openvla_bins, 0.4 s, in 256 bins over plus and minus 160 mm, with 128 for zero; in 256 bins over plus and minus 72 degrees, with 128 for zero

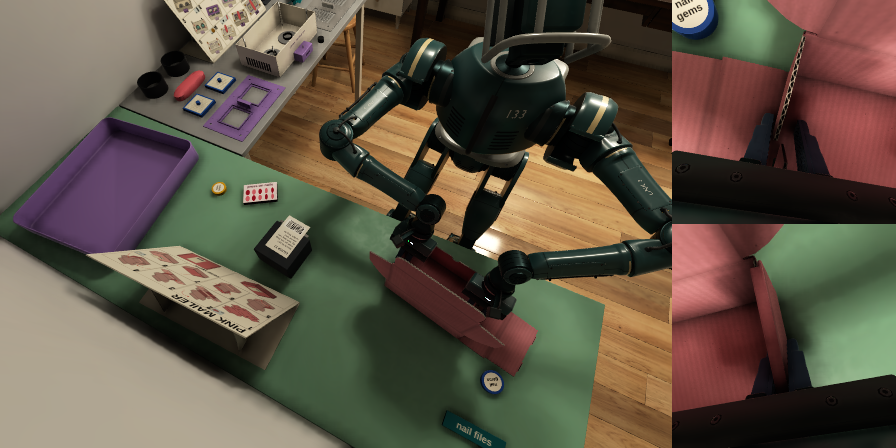R 183 115 966, -24 72 65, -77 -55 33, 9. L 355 245 898, -22 71 67, -77 -55 33, 26. Base. Camera 1720, -4 -47 -88

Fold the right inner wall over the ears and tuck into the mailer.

128 128 128 128 128 128 18 135 109 110 128 128 128 59 128 128 128
